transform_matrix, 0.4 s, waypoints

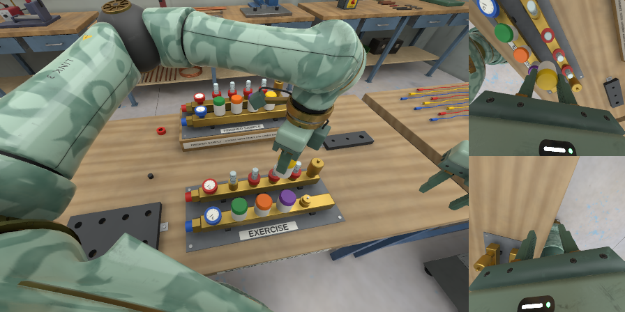R 488 -314 1023, 0 0 -100, -42 -91 0, 45. L 404 23 1073, 1 2 -100, 98 -20 0, 39. Base. Head 24 50. Camera 133 31 1380, 59 26 -77, 40 -92 0
right matrix: 0.908 -0.419 0.000 0.488 -0.419 -0.908 0.002 -0.314 -0.001 -0.002 -1.000 1.023; gripper: 0.045
left matrix: 0.202 0.979 0.009 0.404 0.979 -0.202 0.022 0.023 0.023 0.004 -1.000 1.073; gripper: 0.039
base: 0.000 0.000 0.000
head: 0.413 0.871

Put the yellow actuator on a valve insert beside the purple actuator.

right matrix: 0.908 -0.419 0.000 0.488 -0.419 -0.908 0.003 -0.314 -0.001 -0.003 -1.000 1.024
left matrix: 0.197 0.980 -0.002 0.401 0.980 -0.197 -0.001 -0.050 -0.001 -0.001 -1.000 1.035; gripper: 0.030
